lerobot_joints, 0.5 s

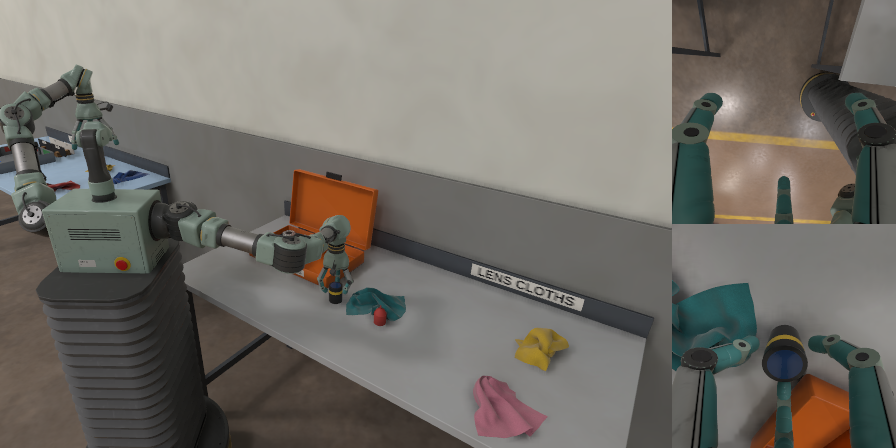R joints 104 116 -109 92 -128 101 73, 160 -692 61, 0 0 -100, 59 81 0, 64, tips 0 -40 147, 35 20 147, -35 20 147. L joints 141 29 -118 65 -104 140 -112, 493 251 494, 0 0 -100, 0 -100 0, 142, tips 0 82 147, 71 -41 147, -71 -41 147. Torso joints 368. Base. Camera -1206 -702 966, 90 1 -43, 1 -100 1
{"right_j1.pos": 104.1, "right_j2.pos": 115.7, "right_j3.pos": -108.9, "right_j4.pos": 92.1, "right_j5.pos": -127.8, "right_j6.pos": 101.4, "right_j7.pos": 72.6, "right_grip.pos": 45, "right_thumb_x.pos": 0.0, "right_thumb_y.pos": -39.9, "right_thumb_z.pos": 146.6, "right_index_x.pos": 34.5, "right_index_y.pos": 19.7, "right_index_z.pos": 146.6, "right_middle_x.pos": -34.6, "right_middle_y.pos": 20.0, "right_middle_z.pos": 146.8, "left_j1.pos": 141.2, "left_j2.pos": 28.8, "left_j3.pos": -117.6, "left_j4.pos": 65.0, "left_j5.pos": -104.5, "left_j6.pos": 140.1, "left_j7.pos": -112.0, "left_grip.pos": 100, "left_thumb_x.pos": 0.0, "left_thumb_y.pos": 82.0, "left_thumb_z.pos": 146.6, "left_index_x.pos": 71.1, "left_index_y.pos": -41.1, "left_index_z.pos": 146.5, "left_middle_x.pos": -71.1, "left_middle_y.pos": -41.0, "left_middle_z.pos": 146.5, "t1.pos": 368.2, "forward.pos": 0.0, "left.pos": 0.0, "turn_left.pos": 0.0}

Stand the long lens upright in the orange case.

{"right_j1.pos": 104.3, "right_j2.pos": 115.7, "right_j3.pos": -109.2, "right_j4.pos": 92.1, "right_j5.pos": -127.7, "right_j6.pos": 101.0, "right_j7.pos": 72.9, "right_grip.pos": 37, "right_thumb_x.pos": 0.0, "right_thumb_y.pos": -34.9, "right_thumb_z.pos": 146.6, "right_index_x.pos": 30.5, "right_index_y.pos": 17.7, "right_index_z.pos": 146.6, "right_middle_x.pos": -29.6, "right_middle_y.pos": 17.0, "right_middle_z.pos": 146.8, "left_j1.pos": 141.2, "left_j2.pos": 28.8, "left_j3.pos": -117.6, "left_j4.pos": 65.0, "left_j5.pos": -104.5, "left_j6.pos": 140.1, "left_j7.pos": -112.0, "left_grip.pos": 100, "left_thumb_x.pos": 0.0, "left_thumb_y.pos": 82.0, "left_thumb_z.pos": 146.6, "left_index_x.pos": 71.1, "left_index_y.pos": -41.1, "left_index_z.pos": 146.5, "left_middle_x.pos": -71.1, "left_middle_y.pos": -41.0, "left_middle_z.pos": 146.5, "t1.pos": 368.3, "forward.pos": -0.2, "left.pos": 0.0, "turn_left.pos": 0.0}
